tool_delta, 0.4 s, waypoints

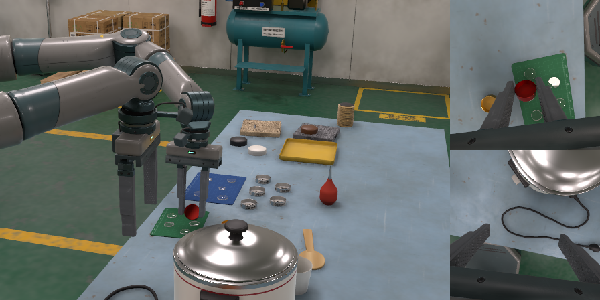R -148 542 1120, 0 100 0, -17 0 -99, 128. L -68 699 1465, -3 99 -11, -98 -1 22, 39. Camera 757, 1 35 94, 100 -2 0

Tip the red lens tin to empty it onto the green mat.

R500500500 L517464506504539488497
